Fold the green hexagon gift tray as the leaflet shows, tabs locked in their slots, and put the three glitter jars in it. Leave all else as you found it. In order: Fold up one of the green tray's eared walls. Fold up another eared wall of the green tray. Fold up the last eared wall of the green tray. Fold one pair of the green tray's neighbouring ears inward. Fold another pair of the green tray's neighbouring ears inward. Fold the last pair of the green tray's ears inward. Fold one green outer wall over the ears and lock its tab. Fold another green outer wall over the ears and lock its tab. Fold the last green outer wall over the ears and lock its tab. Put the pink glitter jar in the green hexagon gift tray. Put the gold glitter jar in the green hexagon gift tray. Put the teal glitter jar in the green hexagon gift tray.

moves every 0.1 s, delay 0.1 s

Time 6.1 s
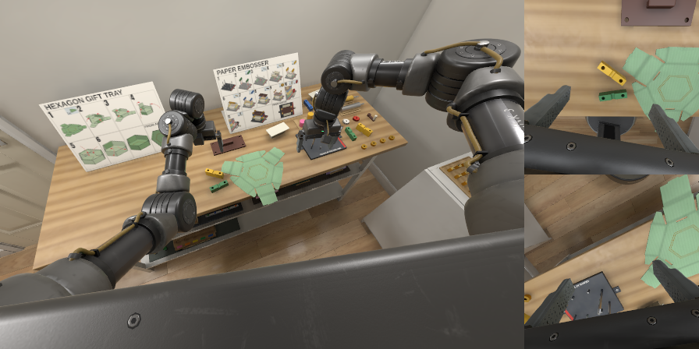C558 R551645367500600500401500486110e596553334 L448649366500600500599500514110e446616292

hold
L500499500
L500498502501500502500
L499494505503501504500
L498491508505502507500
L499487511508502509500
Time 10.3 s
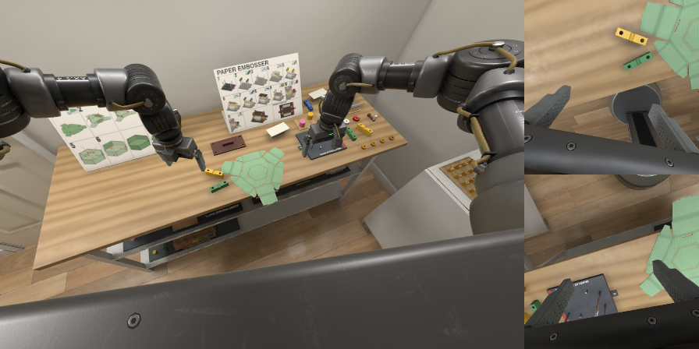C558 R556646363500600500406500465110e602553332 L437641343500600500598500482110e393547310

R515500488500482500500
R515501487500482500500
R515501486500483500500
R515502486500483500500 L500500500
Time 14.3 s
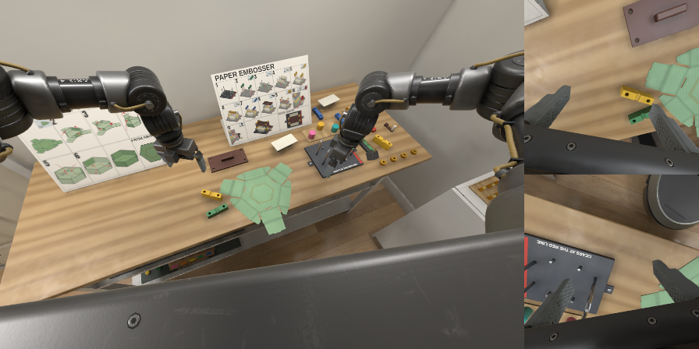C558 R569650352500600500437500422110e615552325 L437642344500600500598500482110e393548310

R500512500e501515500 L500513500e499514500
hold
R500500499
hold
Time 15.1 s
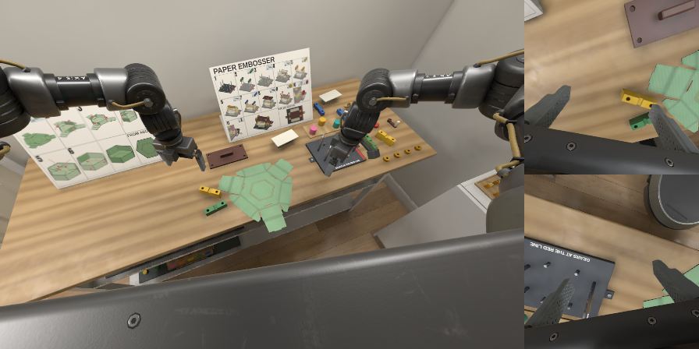C558 R568648352500600500438500422105e615551325 L438641344500600500598500482110e393547310

R463493520500485500460 L534494501508508498460
R450493525500480500460 L545494501510510498460
R446497525500480500460 L546498500510510497460
R445500522500480500460e444499520 L547502498510510496467
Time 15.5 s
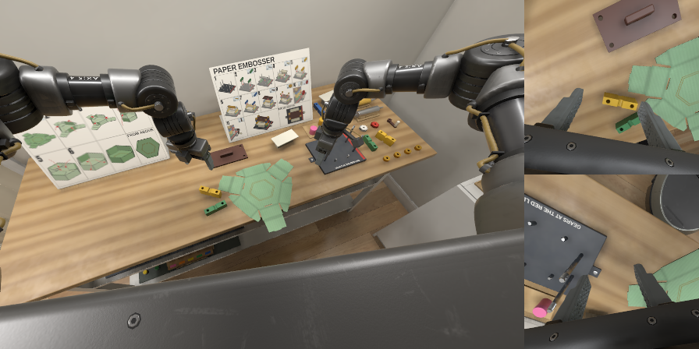C558 R551646361500600500459500409047e598551333 L454639344504599512595500470063e400547313

R445501518500480500460e443498516 L548503496510510496500e523505510
R444501514501480500467e443500513 L547505493509510496500
R443502512501480500500e441501509 L547506491509511496500
R442504509500480500500 L547509489510511495500
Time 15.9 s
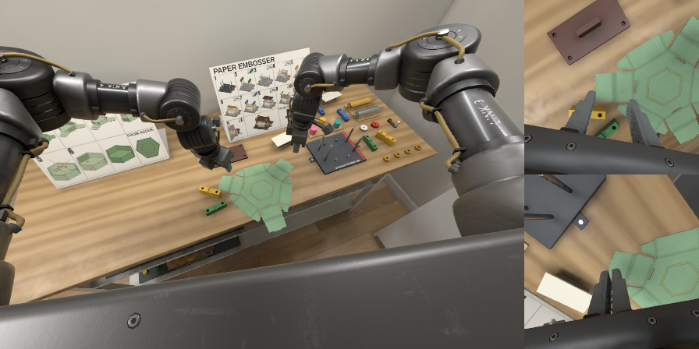C558 R528647367500600500486500401000e574551339 L473641342512596524590500456044e409550317

R441506507500479500500 L545511488510511494500
R442508503500480500500 L543515487509510494500
R442510501501480500500 L541519486509510494500
R446517498501480501500 L535527486509510494500e511532499
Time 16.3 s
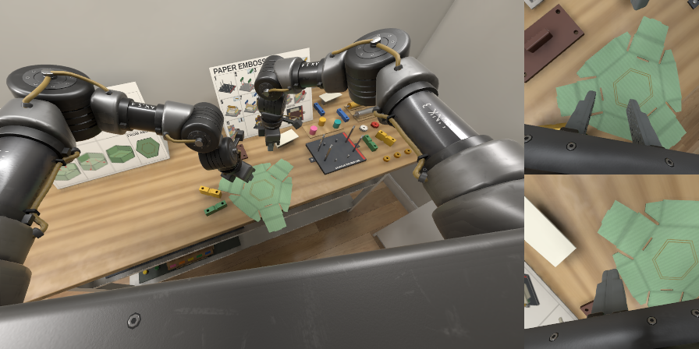C558 R504650369500600499515499401000e548554337 L491647337523591534582500443044e418560318

R452522497501481501500 L525532489508510494500
R469517498500487500500 L514525494505507496500
R486507499
R499501500501499500500
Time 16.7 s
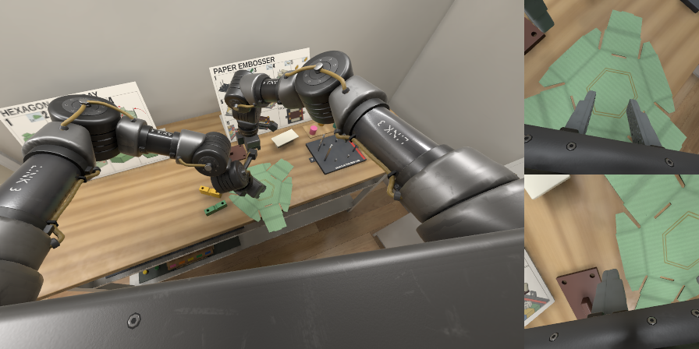C558 R490656368501600499533499406000e533559332 L499656334532587538576500435044e420570317

L501500499
hold
hold
L500515500
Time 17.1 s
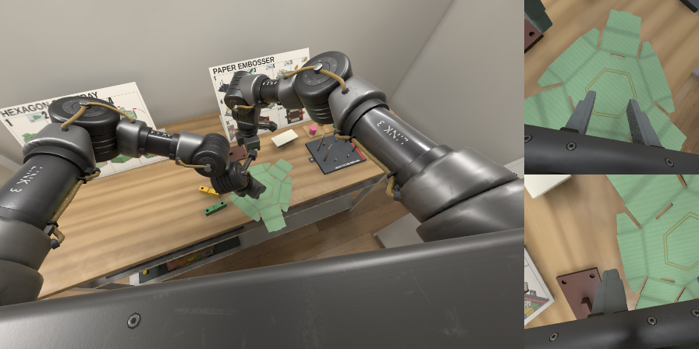C558 R490656368500600500534500406000e532559333 L498656334532587538576500435044e418570317

L501529500
L501529499
L501519500e500513496
L501513500e500507498
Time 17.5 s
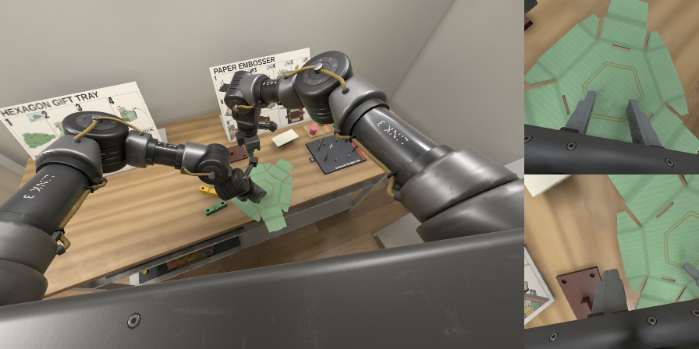C558 R490656368500600500533500406000e533559332 L499666334532587538576500435044e419578314

R500500500 L500511499e500507498
L500506499e500504499
L499504500500500500500e500503499
Le500501500
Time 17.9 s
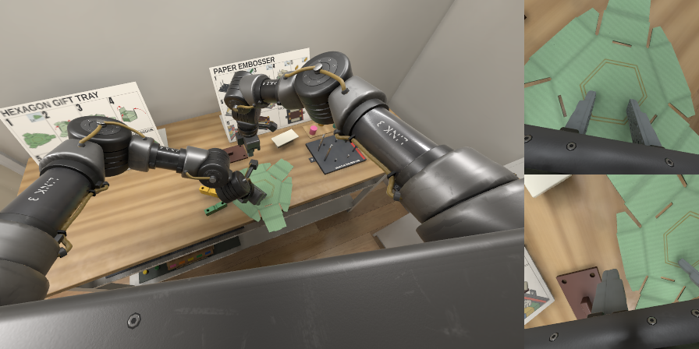C558 R490656369500600500534500406000e533559333 L499668334532587538576500435044e419580314

hold
hold
R501521500 L499505500
R502539500 L500507500
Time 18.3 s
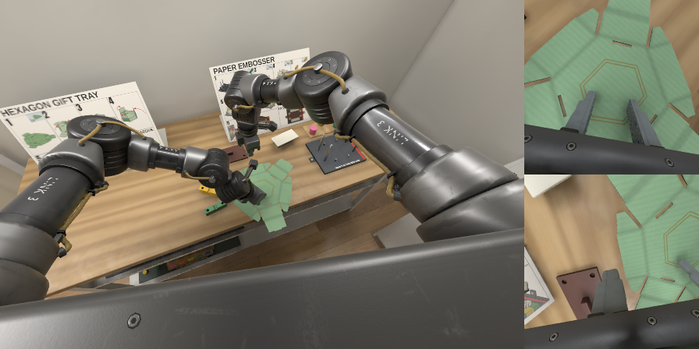C558 R490658369500600501533501406000e532561332 L499668334532586539576500435044e419579314

R502539499
R501524500
R501512499
R501506497
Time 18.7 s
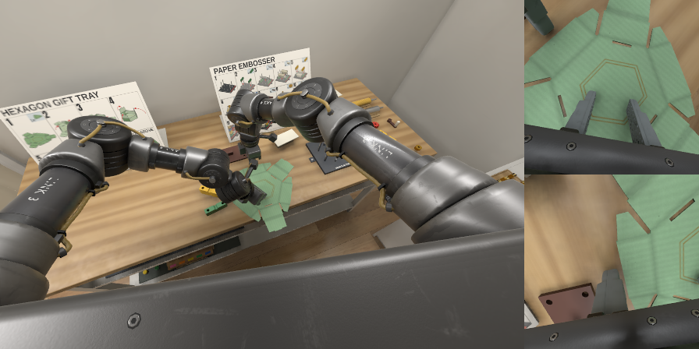C558 R491670368500600500533500406000e529570330 L499668334533586539576500435044e419579314

R502503495
R503502492
R503499493
R503496495
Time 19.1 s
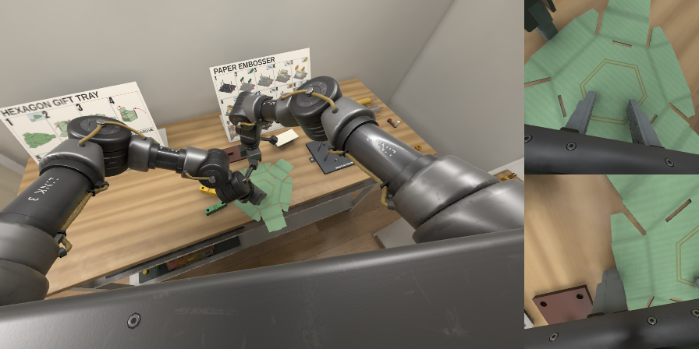C558 R492670366500600501533501406000e533569331 L499668334533586538576500435044e419579314

R502490495
R503486493
R504483489
R506484485497499500500
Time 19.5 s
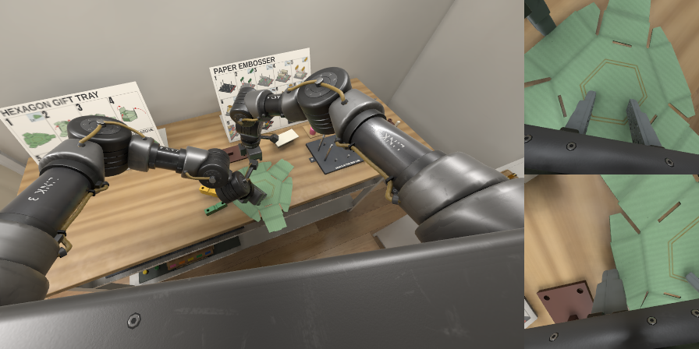C558 R492664365500600502533502406000e537565333 L499668334533586538576500435044e419579314

R507488481493500498500
R508493478489500496500
R509500477487500495500
R508504479487500496500
